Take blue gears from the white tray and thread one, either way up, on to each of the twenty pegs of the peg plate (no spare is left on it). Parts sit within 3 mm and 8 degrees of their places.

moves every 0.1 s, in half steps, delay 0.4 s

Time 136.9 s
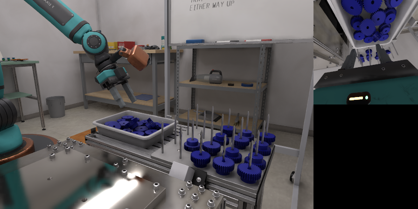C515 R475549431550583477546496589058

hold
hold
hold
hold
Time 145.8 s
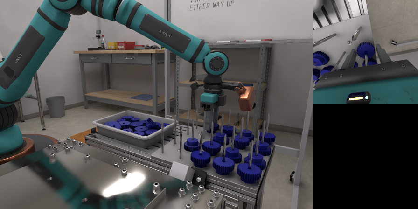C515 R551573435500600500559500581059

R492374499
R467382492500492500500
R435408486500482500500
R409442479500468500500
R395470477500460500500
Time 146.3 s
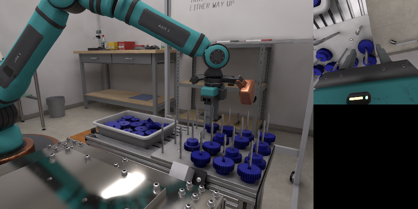C515 R551565435500600500559500581059

R389488476500454500500
R388496475500450500500
R386500474500450500500
R387506475500450500500
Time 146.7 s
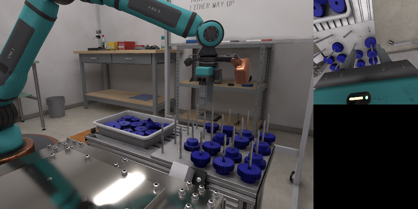C515 R543549433500600500552500585059

R387514475500450500500
R389520477500450500500
R390526475500450500500
R393532475500450502500
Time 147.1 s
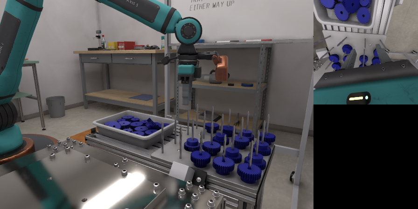C515 R525548429500600500527500596059

R395536477500450502500
R396536478500452502500
R406534480500460500500
R422526483500472500500
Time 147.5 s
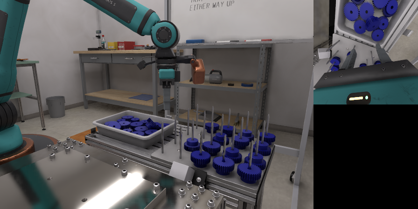C515 R507551425501600500498500600059

R449518488
hold
R490502498
hold
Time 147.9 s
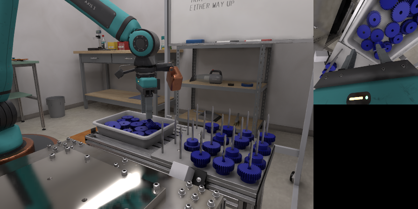C515 R490557421500600500471500596059

hold
hold
hold
R482496514500510500486
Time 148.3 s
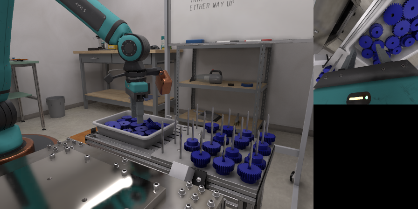C515 R484560420500600500465500594059

R463498529500520500500
R446506542500532500500
R441518546500536500500
R453540535500532500500
R471556522500524500500
R488558510500514500500
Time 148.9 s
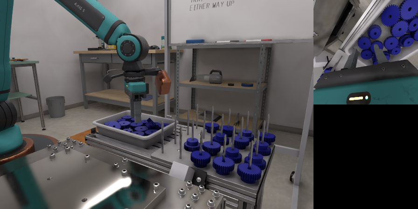C515 R482560422500600500469500595045

R496552503
R498538502
R498530500
R498518500
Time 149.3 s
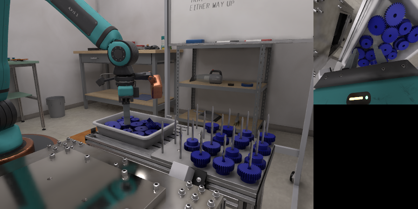C515 R474565428500600500487500599045

hold
hold
R498498500500500498482
hold
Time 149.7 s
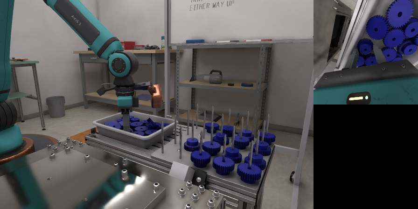C515 R474573428500600500490500599045

hold
hold
R500494500
R500480500
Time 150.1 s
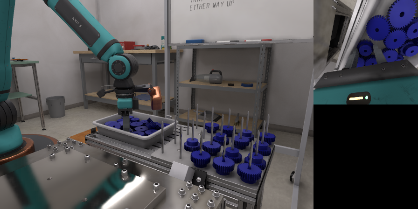C515 R474574428500600500490500599038

R500460500
R498436502
R498418502
R500416500500504502500
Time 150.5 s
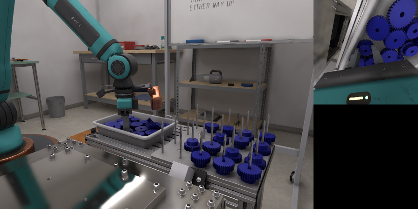C515 R474574428500600500490500599035

R502424500500508502500
R502450500
R500472500500504500500
hold
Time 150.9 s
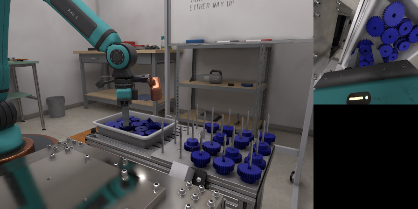C515 R473564428501600500490500599035

hold
hold
hold
R514472499500508500500
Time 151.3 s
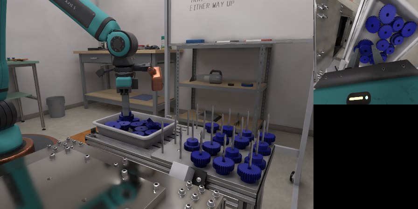C515 R474556428500600500493500600035

R534448496500518500500
R567434492500530500500
R596436487500536500500
R622452484500540500500
R633468483500540500500
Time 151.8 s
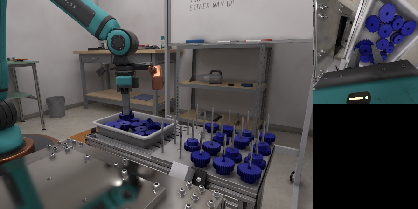C515 R475554428500600500495500600035

R639484482500540498500
R639492483500540498500
R640498483500542498500
R639500483499542498500
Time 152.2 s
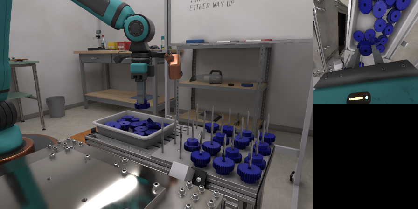C515 R491545426500600500516500599035

R639502483499540498500
R635502482499538498500
R615502487500530500500
R589500489500520500500
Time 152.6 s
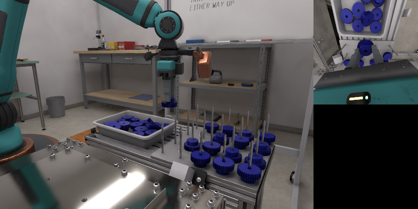C515 R514544423500600500538500592035

R554498495
R527498496499504498500
hold
hold
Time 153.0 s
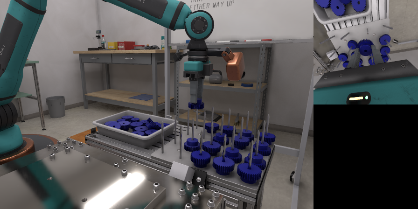C515 R536545420499600500556500583035

hold
hold
hold
R498506501
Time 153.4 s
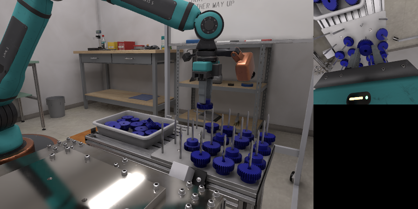C515 R541545420500600500559500581035

R498516501
R498524501
R497530500
R497540500
R497552500
R499572498
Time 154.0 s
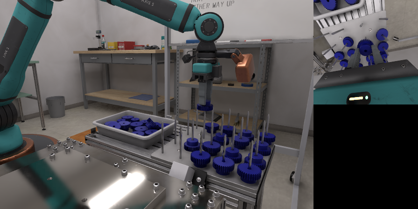C515 R541547420500600500559500581035

R499584498
R497588500
R498578501
R498558501
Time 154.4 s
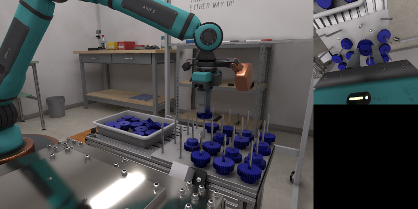C515 R541554420500600500559500581035

R498542501500500500514
R497524500500500500510
hold
hold
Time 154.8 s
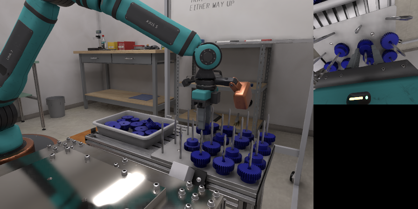C515 R541568420500600500559500581035

hold
hold
R500466500
R500432500
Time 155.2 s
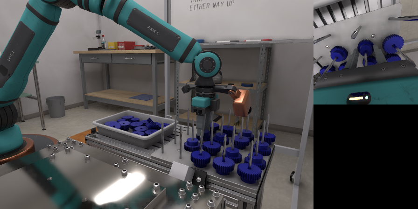C515 R541573420500600500559500581045

R498392501
R493376500
R476388500500494500500
R457412499500488500514
R441446500500474500500
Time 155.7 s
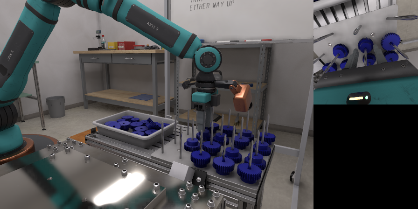C515 R541567420500600500559500581045

R434470499500462500500
R433486500500454500500
R431492499500450500500
R432494501500450500500
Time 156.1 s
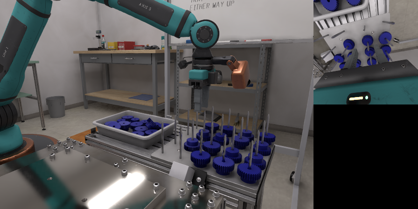C515 R537550420500600500555500583058

R432496500500450500500
R431498500500450500500
R432500499500450500500
R431500500500450500500
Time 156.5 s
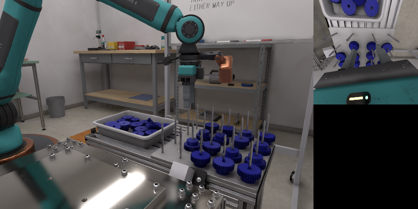C515 R526547420500600500532500595059

R432504501500450502500
R434508500500450502500
R434512499500450502500
R435518501500450500500
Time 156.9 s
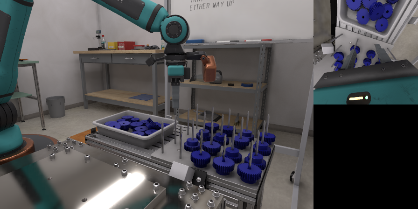C515 R515548420501600500504500600059

R436520500500450500500
R437524500500450500500
R438526500502450501500
R438528500502450501500
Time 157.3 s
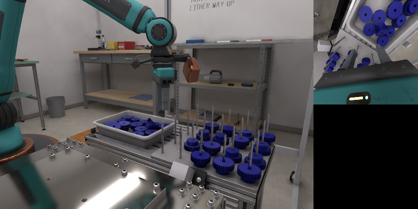C515 R504549420500600500475500597059

R440528501500452500500
R442528500500462500500
R447526500500472500500
R462518501
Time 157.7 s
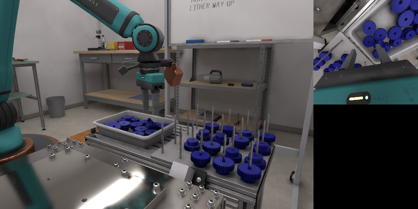C515 R494554420500600500448500585059

hold
hold
hold
hold
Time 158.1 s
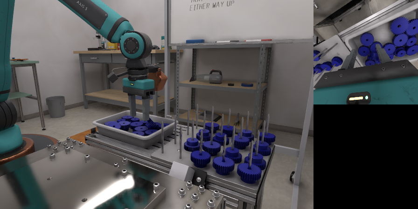C515 R485559420501600500431500572059

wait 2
R499524499
R499552499
R499568499
R499566501
R499552501
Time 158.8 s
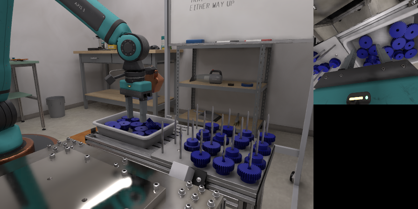C515 R484559420500600500430500571059

R499540501
R497524500
hold
hold
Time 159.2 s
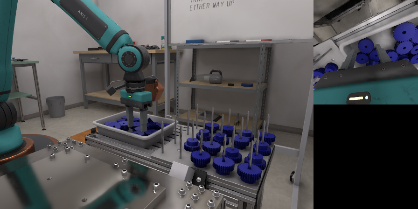C515 R484569419500600500430500571059

R500498500500498500484
hold
hold
hold
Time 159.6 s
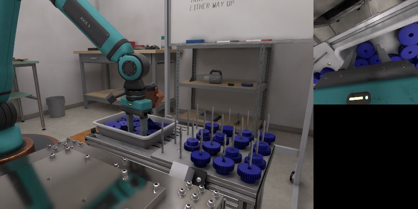C515 R483574420500600500430500571059

R499494501
R499474501500500500490
R499448501
R500426500500504500500
R499418499500508500500
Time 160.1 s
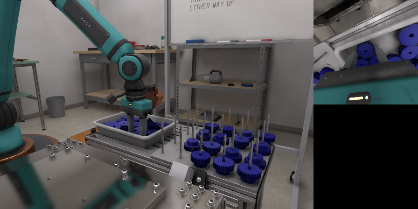C515 R484574420500600500429500571051

R500424497500520500500
R500434497500528500500
R501456499500524500500
R500476500
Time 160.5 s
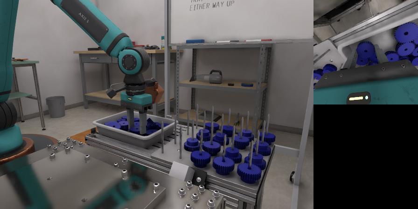C515 R484568420500600500430500571050

hold
hold
hold
hold
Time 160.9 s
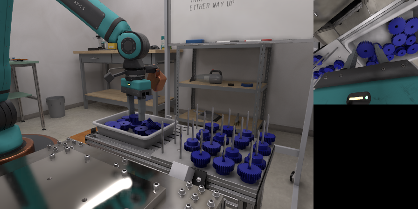C515 R484557419500600500439500579050

R504478495500514500500
R508458489500530500500
R516444482500542500500
R521446475500546500500
R529452468500546500500
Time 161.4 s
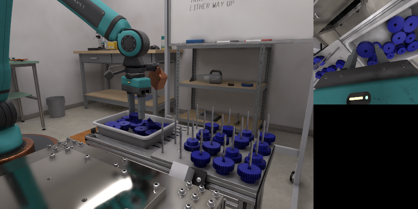C515 R484556419500600500441500580050

R535462463500546500500
R539470460498546499500
R541478456498548499500
R542486455498548500500
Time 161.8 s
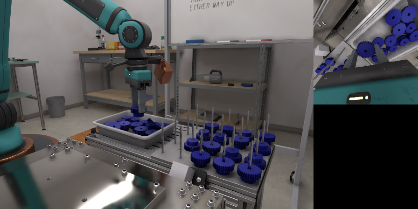C515 R486549417500600500457500590050

R544492455500548500500
R545496454500546500500
R545500453500546500500
R544500452500546500500
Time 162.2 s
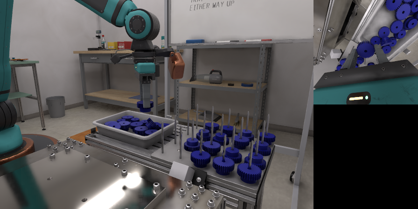C515 R492544410500600500483500599050

R545500453498546498500
R545500453498548498500
R544500454500548498500
R544500454500548500500
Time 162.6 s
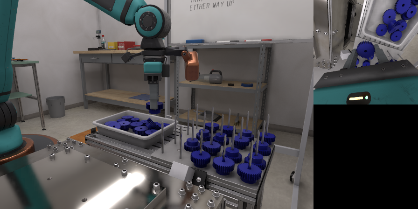C515 R500544403500600500510500599050

R544500454500544500500
R543500455500536500500
R539498459499526498500
R527498471
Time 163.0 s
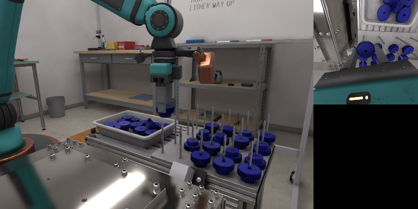C515 R508544395500600500537500593050

hold
hold
hold
hold
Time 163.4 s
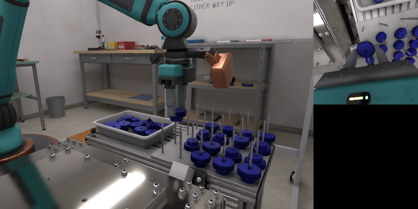C515 R515545387500600501557500582050

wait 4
R500496503
hold
hold
hold
R498508501
R498518504
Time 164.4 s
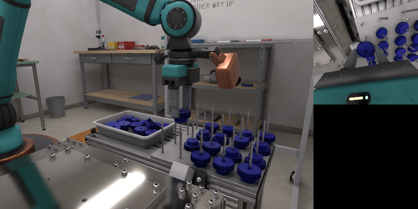C515 R517545385500600500559500581050

R498528504
R500530503
R498538501
R498548501
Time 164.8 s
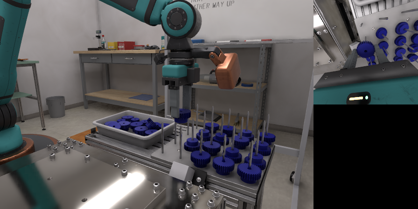C515 R517545386500600500559500581050

R498570501
R498586501
R498592501
R498584501
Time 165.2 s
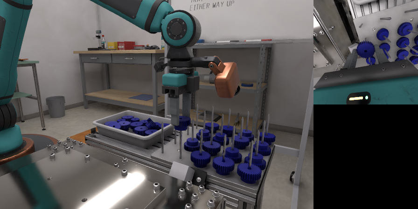C515 R517551386501600500559500581050

R498564501
R498544501500500500514
R498522501500500500508
R498510501
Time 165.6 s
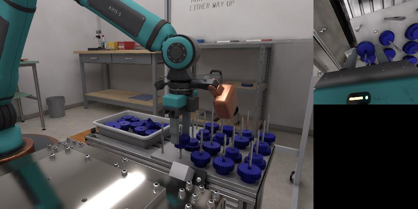C515 R517565386500600500559500581050

hold
hold
hold
R498470501
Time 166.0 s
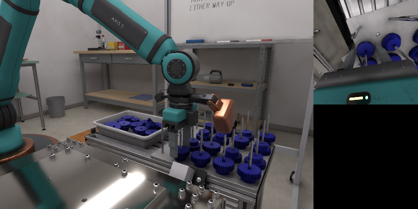C515 R517573386500600500559500581058

R498438501
R498400501
R496380505500502500500
R486384528500506500500
R470404557500514500500
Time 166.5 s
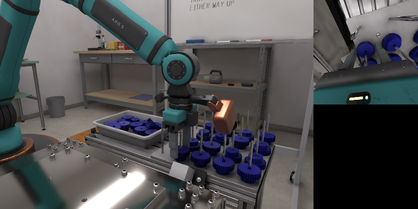C515 R517572386500600500559500581058

R453436587500524500500
R441466607500534500500
R435490616500542500500
R436508616500544500500
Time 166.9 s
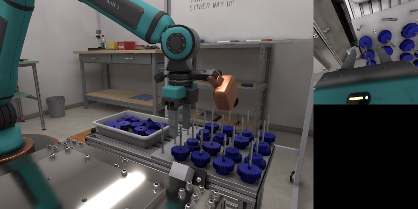C515 R516555387500600500560500580058

R440532609501546501500
R446552598502542501500
R456560580502534501500
R467552560500522500500
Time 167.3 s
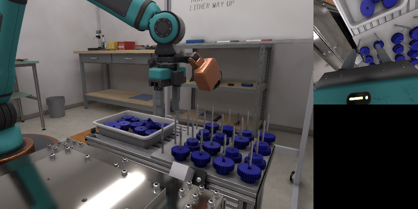C515 R508548403501600500572500569058

R478534534
R489516517
hold
hold
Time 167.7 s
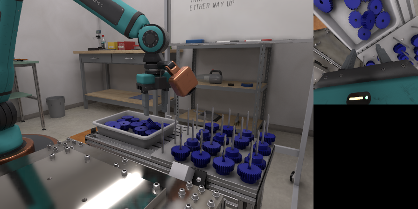C515 R499555419500600500587500549058

hold
hold
hold
hold
